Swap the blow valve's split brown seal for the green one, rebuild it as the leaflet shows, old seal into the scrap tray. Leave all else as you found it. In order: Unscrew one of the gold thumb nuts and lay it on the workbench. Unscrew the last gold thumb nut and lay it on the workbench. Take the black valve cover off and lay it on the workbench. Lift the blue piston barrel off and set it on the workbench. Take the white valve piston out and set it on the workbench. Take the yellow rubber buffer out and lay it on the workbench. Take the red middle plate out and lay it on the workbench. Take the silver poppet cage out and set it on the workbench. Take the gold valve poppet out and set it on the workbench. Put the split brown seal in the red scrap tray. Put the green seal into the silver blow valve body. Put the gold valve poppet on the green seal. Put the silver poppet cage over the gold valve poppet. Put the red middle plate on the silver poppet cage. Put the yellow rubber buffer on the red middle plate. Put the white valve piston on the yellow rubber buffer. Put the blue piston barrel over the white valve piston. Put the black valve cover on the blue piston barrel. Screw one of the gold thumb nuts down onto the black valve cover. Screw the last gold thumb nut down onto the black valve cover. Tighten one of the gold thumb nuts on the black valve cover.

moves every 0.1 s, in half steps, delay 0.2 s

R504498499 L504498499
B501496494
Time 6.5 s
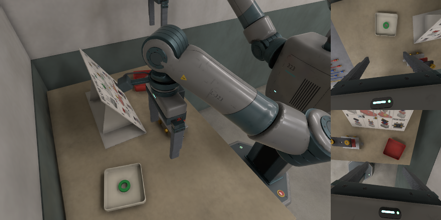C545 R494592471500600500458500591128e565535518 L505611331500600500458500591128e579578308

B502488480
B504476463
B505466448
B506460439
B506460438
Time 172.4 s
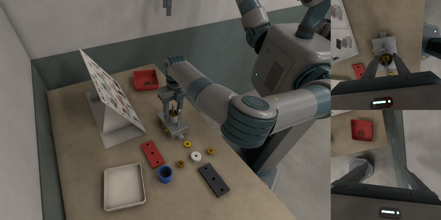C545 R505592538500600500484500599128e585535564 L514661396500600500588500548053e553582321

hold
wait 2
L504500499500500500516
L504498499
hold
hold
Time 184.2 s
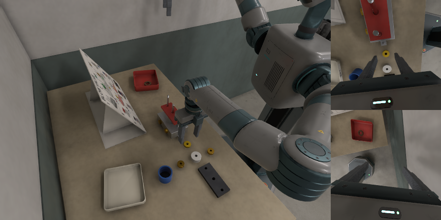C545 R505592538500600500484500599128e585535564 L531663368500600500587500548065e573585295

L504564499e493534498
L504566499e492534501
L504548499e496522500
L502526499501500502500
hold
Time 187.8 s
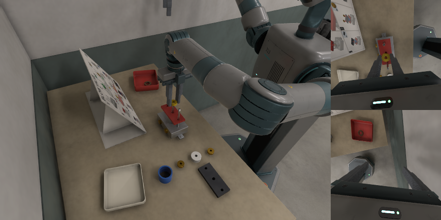C545 R505592538500600500484500599128e585535564 L514639396500600500587500548031e556570322

L504512499e498504501
L504522499e496508501
L502530499
L502546499
L502560499
L501558497
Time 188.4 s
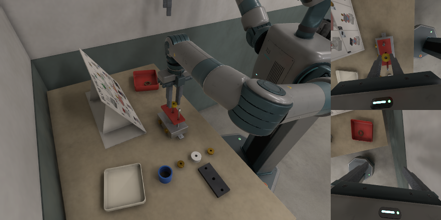C545 R505592538500600500484500599128e585535564 L514643396500600500587500549031e556572322

L503548497
hold
L504514499
hold
hold
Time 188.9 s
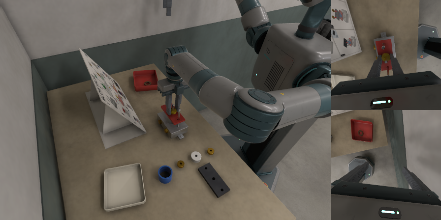C545 R504592538500600500484500599128e585535564 L514652396500600500587500548031e554577321

hold
L502500499500500500526
L502498499
hold
hold
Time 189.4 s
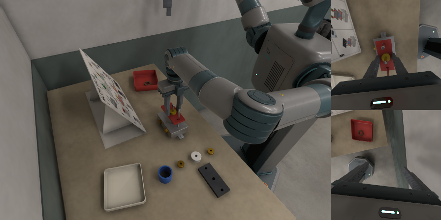C545 R505592538500600500484500599128e585535564 L514653396500600500587500549057e554577321

L503482497
L503458497
L501426497e510458505
L502396499e515442507
L505380492e520436503
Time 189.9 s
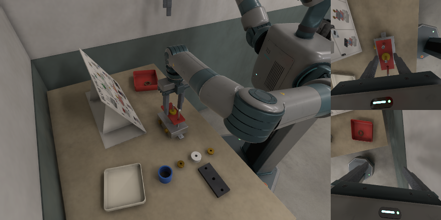C545 R504592538500600500484500599128e585535564 L514648396500600500587500549057e555575321

L516376479e529438491
L529396453
L545428421
L557462396
L565490382
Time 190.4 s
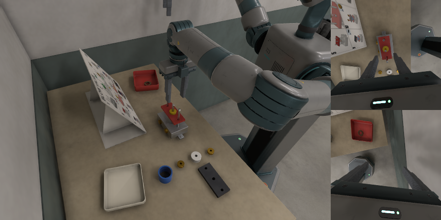C545 R505592538500600500484500599128e585535564 L517627391500600500587500549057e562563317

L568510379e579520396
L567526381e582528399
L565544386e582538404
L559566395e576550412
L553588408
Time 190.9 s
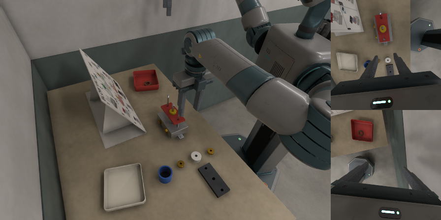C545 R505592537500600500484500599128e585535564 L528628370499600500587501548057e574566301

L544606424
L534618443
L524624461
L516618475
L510602486e500552489
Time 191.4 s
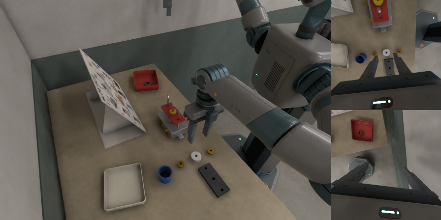C545 R505592537500600500484500599128e585535564 L537649354500600500587500549057e588580285

L506572493e498534494
L504542499e496518500
Le496508501
hold
hold
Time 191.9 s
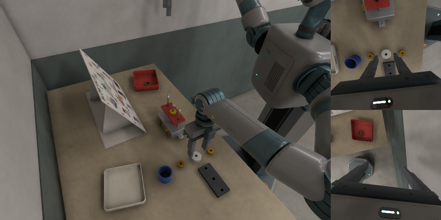C545 R505592537500600500484500599128e585535564 L538663352500600500587500549057e588587283

hold
L502524499
L504548499
L504564499
L502562499
L502542499
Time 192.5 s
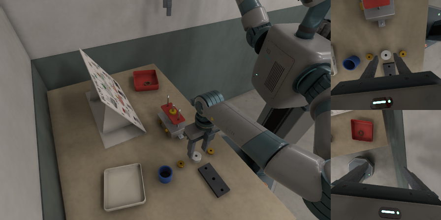C545 R505592538500600500484500599128e585535564 L538666352500600500587500549057e587588283

L502522499
L502508499
hold
hold
hold
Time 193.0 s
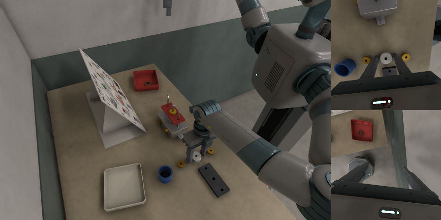C545 R505592537500600500484500599128e585535564 L538674352500600500587500549057e587593283

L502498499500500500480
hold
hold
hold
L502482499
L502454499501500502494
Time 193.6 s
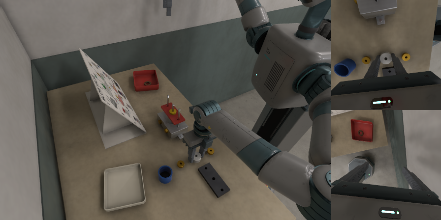C545 R505592537500600500484500599128e585535564 L538675352500600500587500549042e587593283

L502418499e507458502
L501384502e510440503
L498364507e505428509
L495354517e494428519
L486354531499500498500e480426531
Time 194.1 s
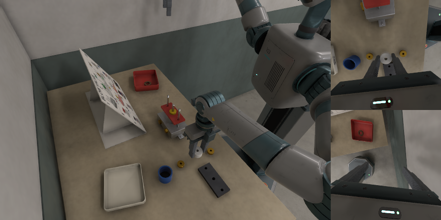C545 R505592537500600500484500599128e585535564 L538659352499600500587501549043e589585283

L477362547499500498505e462424548
L466376568499500498504
L456394589
L446416607
L439438618e413450605
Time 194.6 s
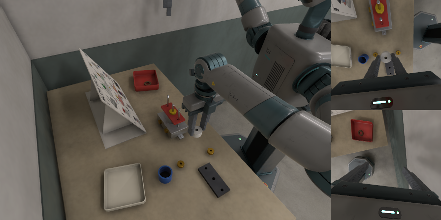C545 R505592537500600500484500599128e585535564 L533634362500600500587500549042e582571292

L434460627e411462612
L433478629e412474618
L437504624e418492612
L444536608e427512597
L459562579
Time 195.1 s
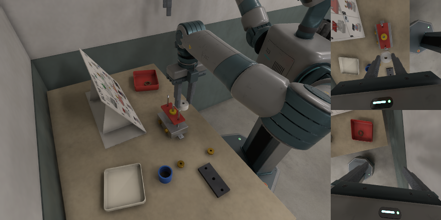C545 R505592538500600500484500599128e585535564 L520626386501600499587500549042e564563314

L476576545
L490566519
L500542504
hold
hold
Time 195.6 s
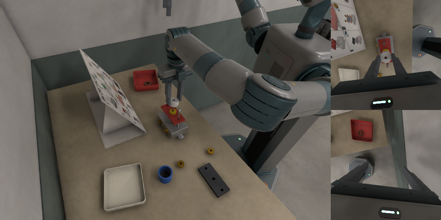C545 R504592537500600500484500599128e585535564 L514638396500600500587500549042e557569322

L502502499
hold
hold
L501494497
L501492497
L502498499
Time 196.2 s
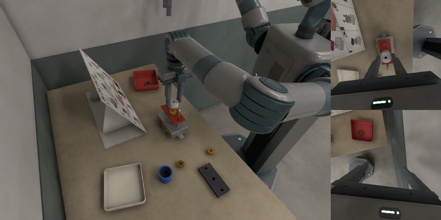C545 R505592538500600500484500599128e585535564 L514639396500600500587500549042e556569322

L504510499
L504532499
L503548497
L501550497
L502542499
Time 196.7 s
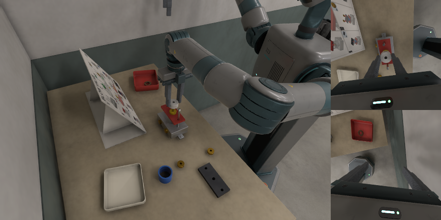C545 R505592538500600500484500599128e585535564 L514641396500600500587500549042e556571322

L502526499e496514500
Le498504501
hold
hold
hold
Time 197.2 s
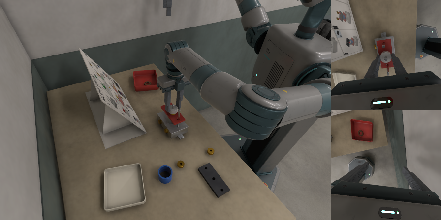C545 R505592538500600500484500599128e585535564 L514647396500600500587500549042e555574322

L504500499500500500526
hold
hold
L502496499
L502492499
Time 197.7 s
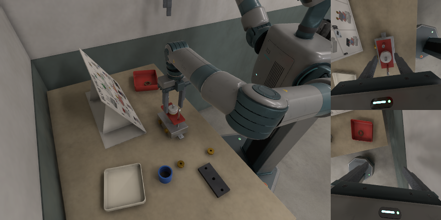C545 R505592538500600500484500599128e585535564 L514648396500600500587500549068e555574322

L501470497
L501444497
L501410491
L501392480
L497406446e533458473
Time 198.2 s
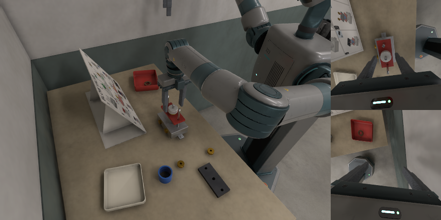C545 R504592538500600500484500599128e585535564 L514643396500600500587500549068e556570322

L494434408
L489466378
L488486364
L486500358e552522421
L486508358e551524426
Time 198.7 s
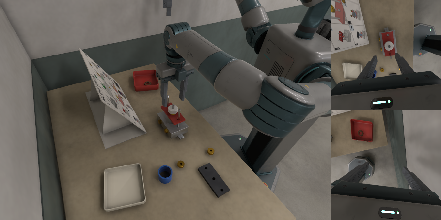C545 R505592538500600500484500599128e585535564 L513629383500600500587500549068e564566312

L488518357e551528430
L488528359e550536433
L488542364e547540438
L488554370e543546444
L488572383e534548453
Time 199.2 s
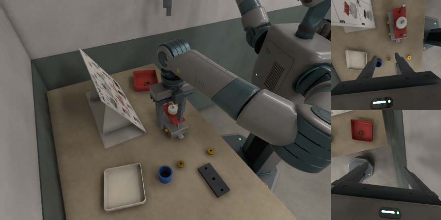C545 R505592538500600500484500599128e585535564 L510632355500600500587500549068e575572298

L491590395
L493606417
L497614439
L499606462
L501588480
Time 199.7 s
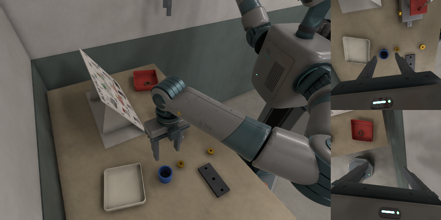C545 R505592537500600500484500599128e585535564 L507648334500600500587499549068e580583290

L502556493e500526496
L501530497e496510501
L502510499
hold
hold
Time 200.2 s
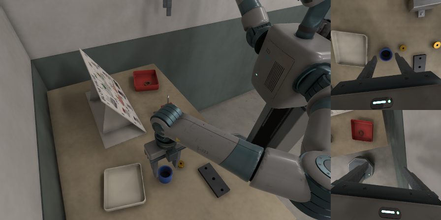C545 R505592537500600500484500599128e585535564 L507662331500600500587500549068e581588288

hold
L502518499
L503538501
L504554500
L502554499
L502540499
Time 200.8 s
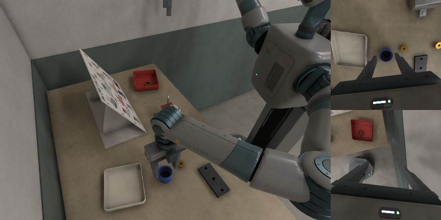C545 R505592537500600500484500599128e585535564 L507665331500600500587500549068e580590288

hold
hold
hold
hold
L502500499500500500480
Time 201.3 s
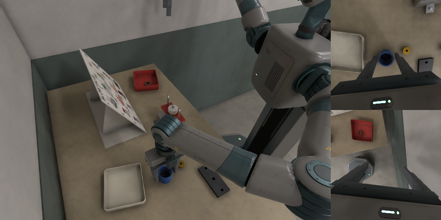C545 R505592537500600500484500599128e585535564 L507671331500600500587500549068e580593288

hold
hold
hold
L504494499
L504470499501500502493
L503438501501500502504
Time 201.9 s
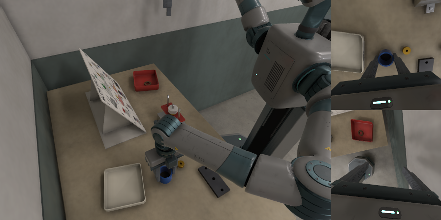C545 R505592537500600500484500599128e585535564 L507672331500600500587500549053e580593288

L503402501e500450506
L502376506500500500500
L505362513
L506358528
L508364546
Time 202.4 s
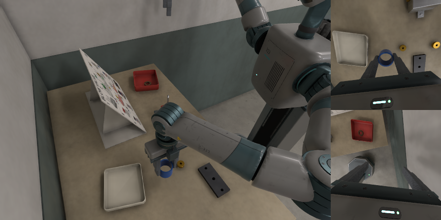C545 R505592537500600500484500599128e585535564 L507654331499600500587500549053e581585288

L510372567e476434539
L514388589e469434548
L516404607
L517424622
L519440632
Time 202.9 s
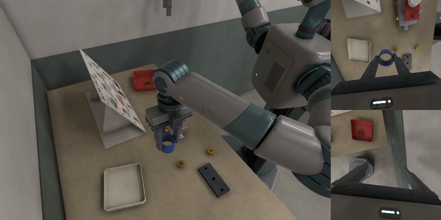C545 R505592537500600500484500599128e585535564 L509631345500600500587500549053e578572295

L519456638e447464571
L518468641e446464578
L519478644e445468582
L519488644e447472586
L521502644e445482589
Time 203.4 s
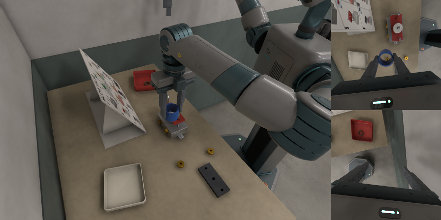C545 R505592538500600500484500599128e585535564 L511622371500600499587501549053e568564308

L518518634e448492583
L514554601e454516560
L510588560e461540534
L507600525e473552508
L505590507e480550499
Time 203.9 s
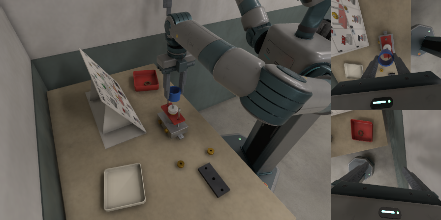C545 R505592538500600500484500599128e585535564 L514628395500600499587501549053e559563322

L504560500e489534498
hold
hold
hold
hold
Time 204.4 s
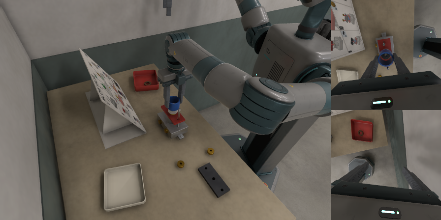C545 R505592538500600500484500599128e585535564 L514640396500600500587500549053e557569322

hold
L502504499
L502510499
L504516499
L504518499
L503526497
L503534497
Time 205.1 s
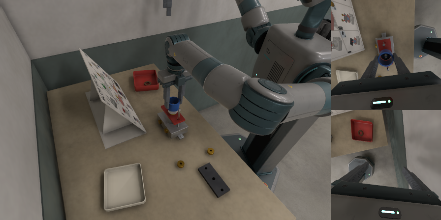C545 R505592538500600500484500599128e585535564 L514642396500600500587500549053e556571322

L501536497
L501530497
L502518499
hold
hold
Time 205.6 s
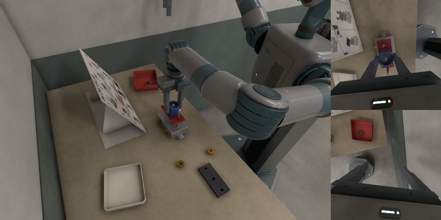C545 R505592538500600500484500599128e585535564 L514648396500600500587500549053e555574321

hold
hold
L501498497500500500517
hold
hold
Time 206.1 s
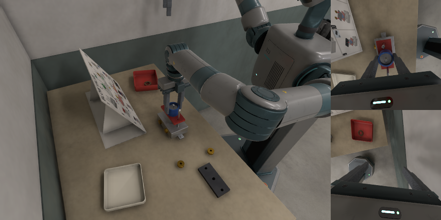C545 R505592538500600500484500599128e585535564 L514649396500600500587500549068e555575321

L504498499
L504482499
L504456499
L507424489e515458499
L518404474
L533408445
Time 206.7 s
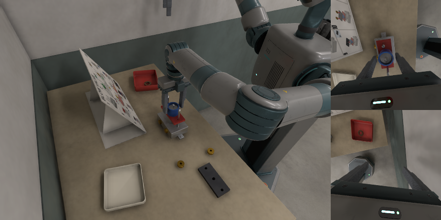C545 R504592538500600500484500599128e585535564 L514646396500600500587500549070e556572321

L553436414
L567466388
L573488375e586504391
L575500370
L577506369
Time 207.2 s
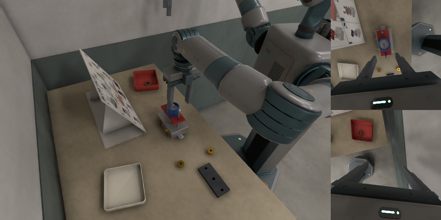C545 R505592538500600500484500599128e585535564 L522632383499600500587501549070e568567307

L578514371
L578520371
L578528371e613542407
L576538372e615546414
L572550377
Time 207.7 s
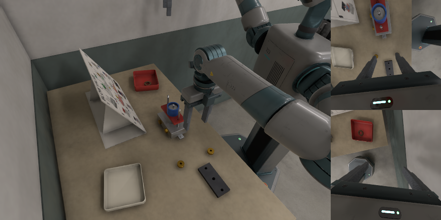C545 R505592538500600500484500599128e585535564 L536635358499600500587501549070e589573286

L568566385
L561584400
L550604417
L536608442
L523600464
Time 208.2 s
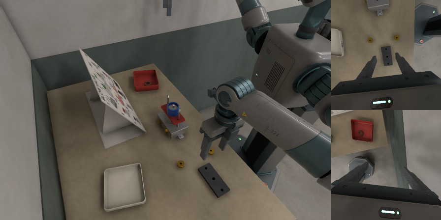C545 R505592537500600500484500599128e585535564 L549647335500600500587500549070e610585273

L513576482e512528493
hold
L504520499
hold
hold
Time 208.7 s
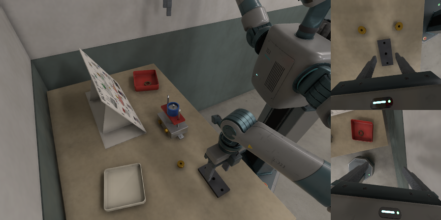C545 R505592537500600500484500599128e585535564 L553663329500600500587500549070e615591270

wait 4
L501498502
hold
hold
L501524502
L503548501
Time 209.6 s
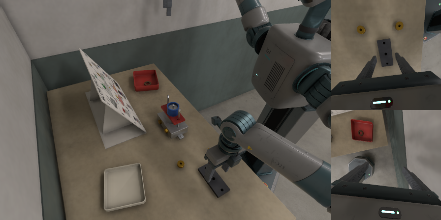C545 R505592537500600500484500599128e585535564 L553663329500600500587500549070e615591271

L503566501
L502564499
L502544499
L502524499
hold
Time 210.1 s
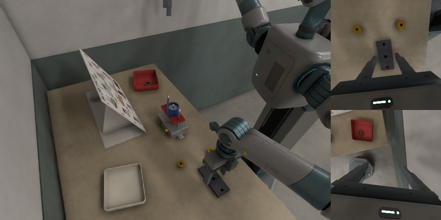C545 R505592537500600500484500599128e585535564 L553673329500600500587500549070e613595271

hold
hold
hold
L502498499500500500478
hold
hold
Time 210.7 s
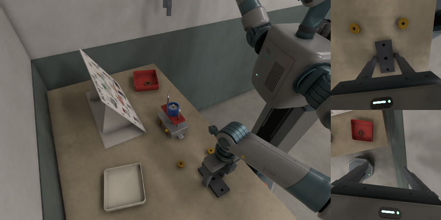C545 R505592537500600500484500599128e585535564 L553675329500600500587500549070e614596270

hold
L503482501
L503454501
L501416502500500500490
L499384503e501454504
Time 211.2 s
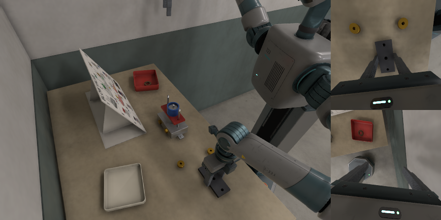C545 R505592537500600500484500599128e585535564 L553673329500600500587500549056e614595270

L495362510e491440510
L488354524
L478360544
L466376568
L452398590
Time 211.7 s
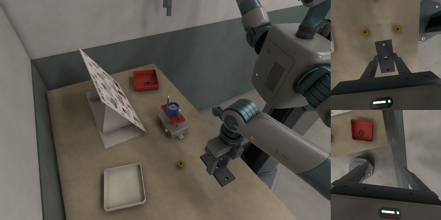C545 R505592537500600500484500599128e585535564 L551649332500600500587500549056e612585272

L442420607e390434566
L434444621e384438577
L430464628e381448587
L429482631e381460593
L429490631e385470598
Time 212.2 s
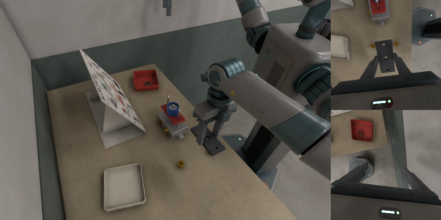C545 R504592537500600500484500599128e585535564 L540634352501600500587500549056e591572285

L427496632e390474605
L427498632
L427498632
L429498631
L435502618
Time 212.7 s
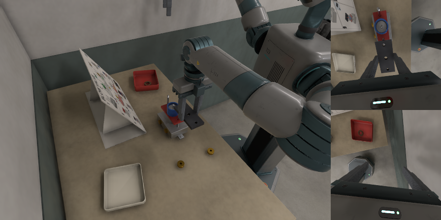C545 R504592538500600500484500599128e585535564 L525633377501600499587499549056e569567306

L446510597
L463512567e458504565
L480508537
hold
hold
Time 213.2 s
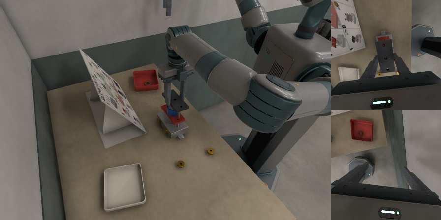C545 R504592538500600500484500599128e585535564 L515635396501600500587500549056e557567322

L502498499501500502500
hold
hold
L504504499
L504512499
